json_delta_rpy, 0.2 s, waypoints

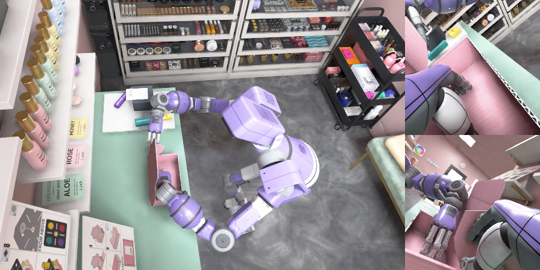R 550 -133 949, 17 62 -77, 20 74 64, 29, tips 15 23 124, 21 68 125, 4 67 124, -13 70 122. L 526 24 835, 6 -4 -100, 4 100 -3, 96, tips 16 14 123, 21 -106 124, 4 -106 125, -12 -107 122. Base. Camera 566 588 2180, -17 -51 -84, -98 18 8

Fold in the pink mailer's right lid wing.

{"right": {"position": {"x": -8.8, "y": 31.1, "z": 0.0}, "rotation": {"roll": -2.0, "pitch": 0.6, "yaw": -0.8}, "grip": 0.34, "thumb": {"thumb_x": 0.1, "thumb_y": -0.1, "thumb_z": 0.0}, "index": {"index_x": 1.0, "index_y": 5.0, "index_z": 0.0}, "middle": {"middle_x": 0.4, "middle_y": 3.6, "middle_z": 1.0}, "ring": {"ring_x": 0.0, "ring_y": 0.9, "ring_z": 0.0}}, "left": {"position": {"x": 0.3, "y": 0.7, "z": -7.7}, "rotation": {"roll": 0.8, "pitch": 0.3, "yaw": 0.1}, "grip": 0.94, "thumb": {"thumb_x": -2.0, "thumb_y": -4.0, "thumb_z": 1.0}, "index": {"index_x": 0.0, "index_y": -0.6, "index_z": 0.3}, "middle": {"middle_x": -1.6, "middle_y": -1.1, "middle_z": 0.5}, "ring": {"ring_x": 0.1, "ring_y": 0.0, "ring_z": 0.0}}, "base": {"forward": 0.3, "left": 0.6, "turn_left": 0.0}}
